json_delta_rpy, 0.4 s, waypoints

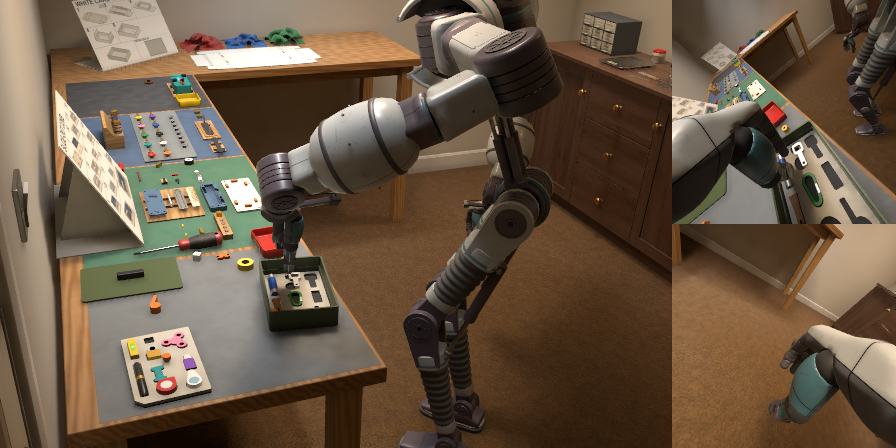R 74 -415 515, 0 -1 -100, 50 -86 1, 60, tips 21 18 153, 30 98 155, 6 98 154. L 208 651 929, -1 1 -100, -57 82 1, 3, tips 21 -40 153, 24 -73 155, 9 -54 93. Base. Camera -431 1791 1676, 38 -81 -45, -90 -43 2

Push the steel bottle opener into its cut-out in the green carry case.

{"right": {"position": {"x": 0.3, "y": 0.6, "z": 0.2}, "thumb": {"thumb_x": 0.6, "thumb_y": -0.4, "thumb_z": 0.0}, "index": {"index_x": 0.0, "index_y": 0.2, "index_z": 0.0}, "middle": {"middle_x": 0.0, "middle_y": 0.2, "middle_z": 0.0}}, "left": {"position": {"x": 11.9, "y": -10.3, "z": -2.5}, "rotation": {"roll": -0.4, "pitch": -0.6, "yaw": 13.8}, "grip": 0.00, "thumb": {"thumb_x": 0.4, "thumb_y": -4.3, "thumb_z": -0.9}, "index": {"index_x": 0.4, "index_y": 4.0, "index_z": -0.9}, "middle": {"middle_x": 0.0, "middle_y": 0.0, "middle_z": -0.5}}, "base": {"forward": 0.0, "left": 0.2, "turn_left": 0.0}}
